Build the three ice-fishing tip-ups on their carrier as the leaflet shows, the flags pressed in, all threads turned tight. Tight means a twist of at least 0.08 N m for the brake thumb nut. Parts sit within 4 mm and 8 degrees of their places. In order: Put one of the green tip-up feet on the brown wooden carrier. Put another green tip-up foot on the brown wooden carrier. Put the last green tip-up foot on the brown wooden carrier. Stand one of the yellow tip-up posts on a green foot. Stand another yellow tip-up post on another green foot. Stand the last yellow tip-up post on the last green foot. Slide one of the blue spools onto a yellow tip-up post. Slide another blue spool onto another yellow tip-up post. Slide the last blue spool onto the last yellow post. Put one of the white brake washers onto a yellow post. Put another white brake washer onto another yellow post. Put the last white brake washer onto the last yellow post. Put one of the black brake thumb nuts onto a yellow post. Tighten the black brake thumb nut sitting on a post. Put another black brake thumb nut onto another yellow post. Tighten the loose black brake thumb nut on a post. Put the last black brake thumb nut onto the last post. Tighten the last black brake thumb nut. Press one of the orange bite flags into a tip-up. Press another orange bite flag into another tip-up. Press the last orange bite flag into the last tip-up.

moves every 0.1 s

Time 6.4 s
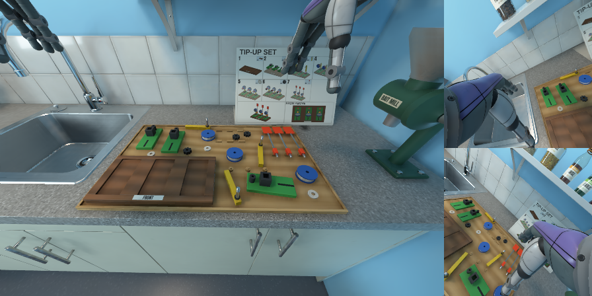C539 R542514320500600500477500597096t515488623i521606624m504606625r487607622e608477252 L427504322500600500523500403096t515512623i521394624m504394625r487393622e397499248 E487540

hold
R500497500 L500497500e501501504
R500490499e501493500 L500490499e502503510
R500482499e501486499 L500482499e504500514
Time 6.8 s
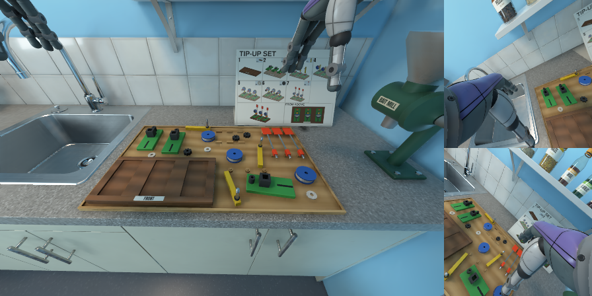C539 R542513320500600500477500597096t515488623i521606624m504606625r487607622e608477252 L427504323500600500523500403096t515512623i521394624m504394625r487393622e398501251 E487540

R501476500501500500500e500481498 L500476499501500500500e506494514
R500473499e499478498 L501473499e508490513
R500474499e499477498 L501474499e508487510
R500480500e499478498 L500479500e506486507
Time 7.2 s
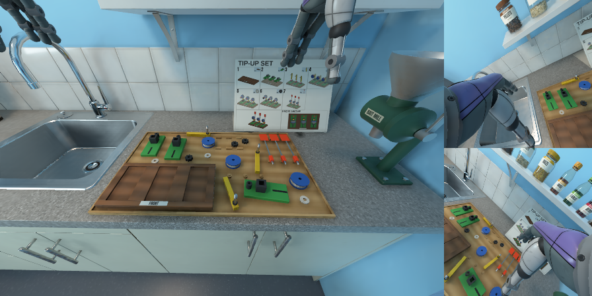C539 R541511322500600501477499597096t515488623i521606624m504606625r487607622e607477254 L427501324500600501523501403096t515512623i521394624m504394625r487393622e400507258 E487540

R500482501e499478498 L500481501e506486505
R500480500e499477498 L500480500e506486505
R500482500e499478499 L500482500e507489506
R500486501e500478499 L500487501e506492506
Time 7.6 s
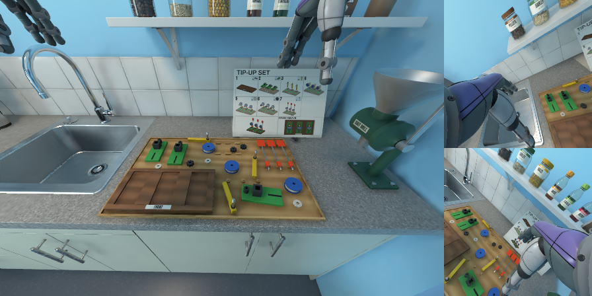C539 R540512325500600501477499597096t515488623i521606624m504606625r487607622e606477256 L426503327500600501523501403096t515512623i521394624m504394625r487393622e402511263 E487540

R500495502499500500500e500484501 L499496503499500500500e505498506
R499501502e500494502 L499502503e503502504
hold
hold
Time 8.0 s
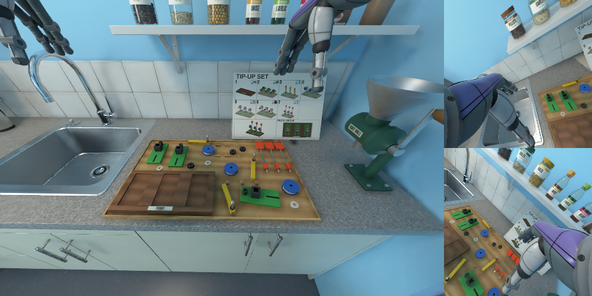C539 R540516327500600500477500597096t515488623i521606624m504606625r487607622e606477257 L426506329500600500523500403096t515512623i521394624m504394625r487393622e403514266 E487540

hold
hold
E511503
L500500500 E533510
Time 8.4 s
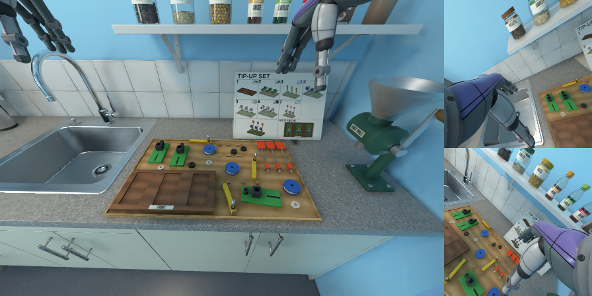C540 R542515326500600500479500598096t515488623i521606624m504606625r487607622e606477255 L428506331500600500521500402096t515512623i521394624m504394625r487393622e404514268 E488540

E555516
E562517
E547513
hold
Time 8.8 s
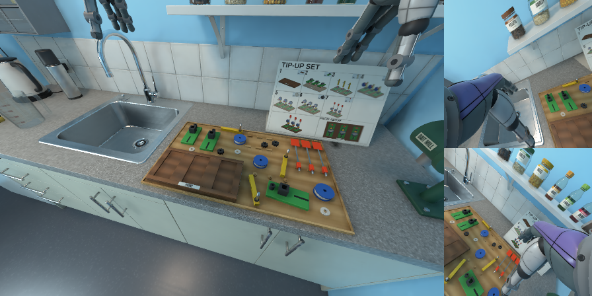C543 R562514317500600500500500600096t515488623i521606624m504606625r487607622e609475234 L451505345500600500500500400096t515512623i521394624m504394625r487393622e414513289 E500543

hold
hold
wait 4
Lr500501500
Li501500500m501500500r500518501
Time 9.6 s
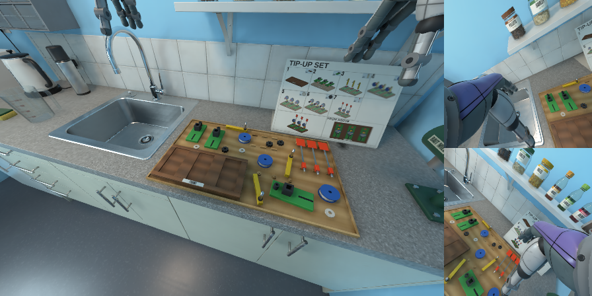C544 R565514315500600500504500600096t515488623i521606624m504606625r487607622e609475230 L455504347500600500496500400096t515512623i521394624m504394625r488395622e416513293 E502544

Li502500500r500547490
Li502500500m502500500r502562461
Lr503542450
Lr502516458
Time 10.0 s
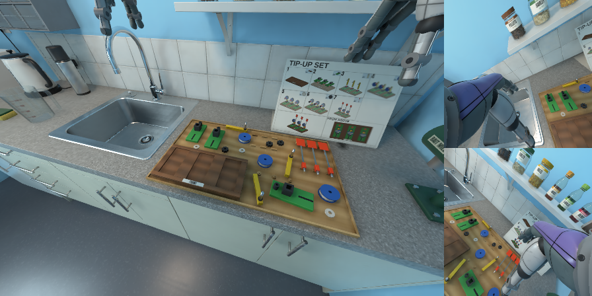C544 R565514315500600500504500600096t515488623i521606624m504606625r487607622e609475230 L455504347500600500496500400096t515512623i523394624m506394625r490459578e416513293 E502544

Lr501502481
hold
Lr500500498
B500503497
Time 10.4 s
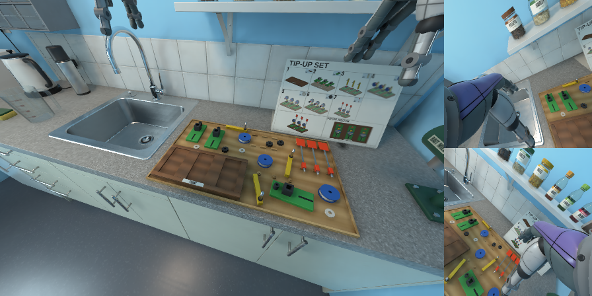C544 R565514315500600500504500600096t515488623i521606624m504606625r487607622e609475231 L455504347500600500496500400096t515512623i523394624m506394625r490460566e416513293 E502544

B501508492
B502515486
B503521481
B504526477
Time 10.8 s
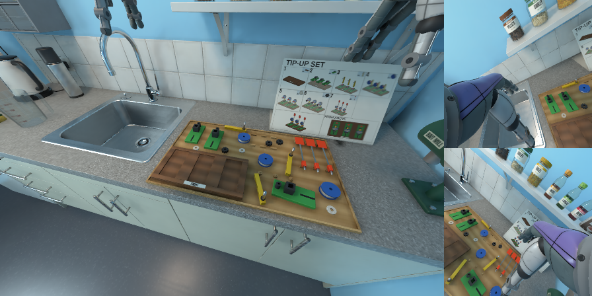C544 R565514315500600500504500600096t515488623i521606624m504606625r487607622e611475231 L455504347500600500496500400096t515512623i523394624m506394625r490460566e417513292 E502544

B504530473
B504533469
B505535467
B505535468
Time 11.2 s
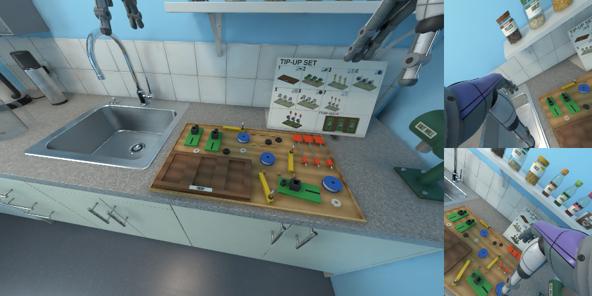C544 R565514315500600500504500600096t515488623i521606624m504606625r487607622e609475231 L455504347500600500496500400096t515512623i523394624m506394625r490460566e416513293 E502544

B505534469
B505532470
B504527474
B503523478
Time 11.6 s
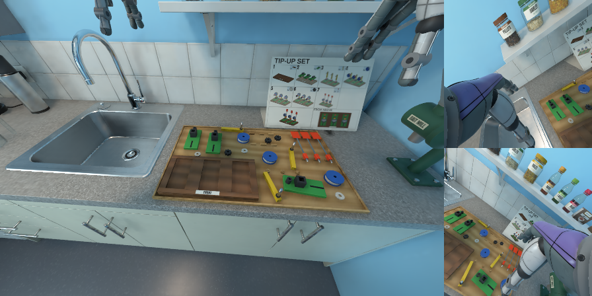C544 R565514315500600500504500600096t515488623i521606624m504606625r487607622e611475231 L455504347500600500496500400096t515512623i523394624m506394625r490460566e417513292 E502544

B503518483
B502513488
hold
hold
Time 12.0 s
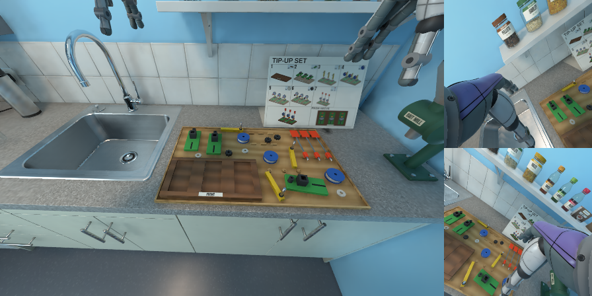C544 R565514315500600500504500600096t515488623i521606624m504606625r487607622e610475230 L455504347500600500496500400096t515512623i523394624m506394625r490460566e417513293 E502544

hold
hold
hold
hold
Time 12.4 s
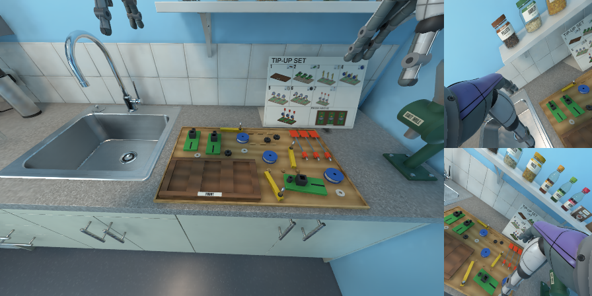C544 R565514315500600500504500600096t515488623i521606624m504606625r487607622e610475230 L455504347500600500496500400096t515512623i523394624m506394625r490460566e417513293 E502544

hold
hold
hold
R500500500500501501500
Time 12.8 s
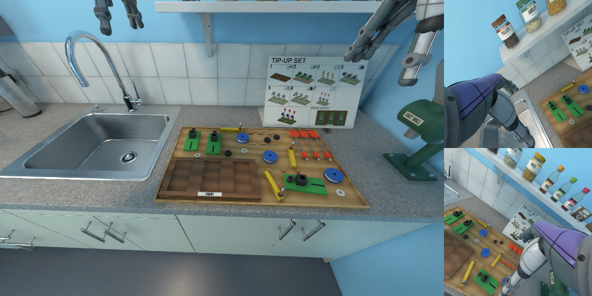C544 R565514315500600500504500600096t515488623i521606624m504606625r487607622e609475230 L455504347500600500496500400096t515512623i523394624m506394625r490460566e416513293 E502544

R499499500501502504500
R499498500502504509500e504504494
R499497500503506513500
R499495500503507517500e508508488
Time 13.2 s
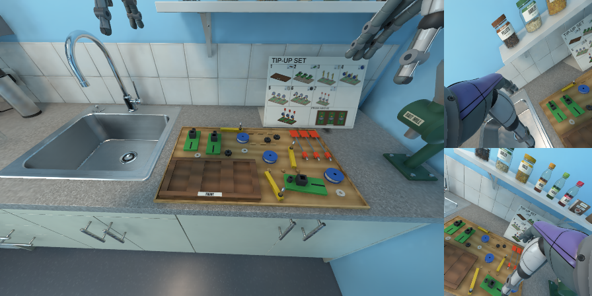C544 R564513315488599503509498600096t515488623i521606624m504606625r487607622e611477228 L455504347500600500496500400096t515512623i523394624m506394625r490460566e416513293 E502544

R498493500503509521500e509510486
R497491500504511526500e511513484
R497488500504511530500e513517484
R497484500504512534500e514520484
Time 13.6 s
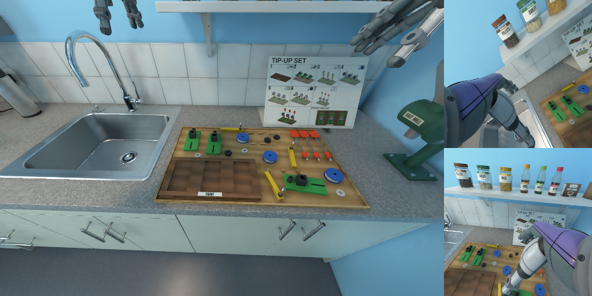C544 R561507316448584514527500596096t515488623i521606624m504606625r487607622e616482222 L455504347500600500496500400096t515512623i523394624m506394625r490460566e416513293 E502544

R497481501503512539500e515524485
R497477501502512543500e515527486
R499472501500511547500e515530488
R501468501499510552500e515533491
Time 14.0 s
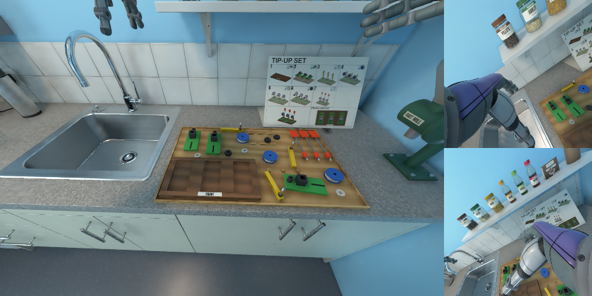C544 R559494317411535528537521591096t515488623i521606624m504606625r487607622e622494216 L455504347500600500496500400096t515512623i523394624m506394625r490460566e416513293 E502544

R503466501497508556500e515536495
R507465501495505558500e513537500
R510466502492501559500
R512468503490497562500
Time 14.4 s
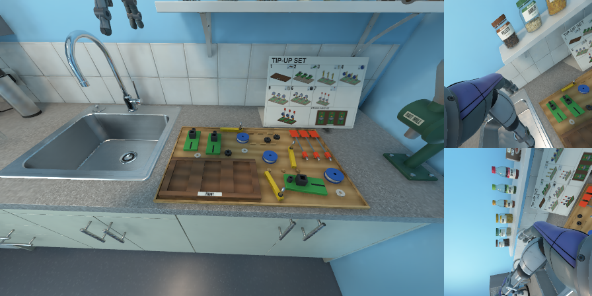C544 R562476317416458534508551585096t515488623i521606624m504606625r487607622e628509215 L455504347500600500496500400096t515512623i523394624m506394625r490460566e416513293 E502544

R513472505488493564500
R513478508486489563500
R509485511483485561500
R503491515481481561500e501527537
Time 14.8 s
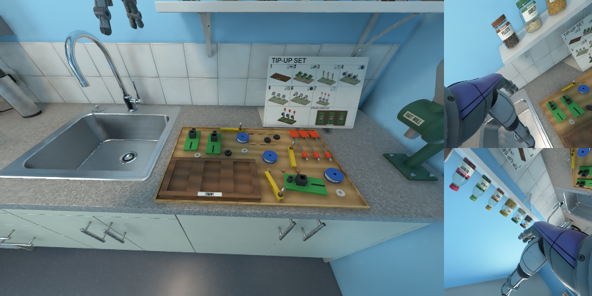C544 R569466321475412541444547568096t515488623i521606624m504606625r487607622e631524225 L455504347500600500496500400096t515512623i523394624m506394625r490460566e416513293 E502544

R497498519479479560500e497518539 Le499499500
R493504524476479560500e494510543
R487512529472481557500e491502545
R480523531468483553500e488496545
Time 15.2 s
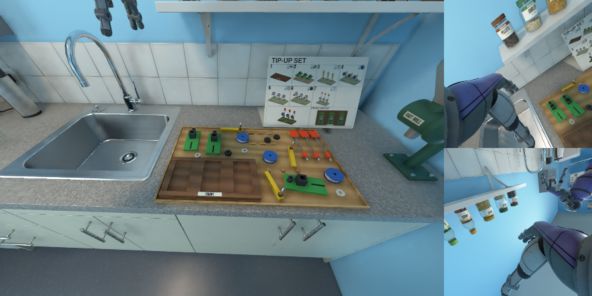C544 R567470334529437572406497535096t515488623i521606624m504606625r487607622e628529243 L455504347500600500496500400096t515512623i523394624m506394625r490460566e417513293 E502544

R479529529467488544500e488489537
R488534525468495533500e490488526
R498535518469500522500e493489515
R500536512469502517500e495489511
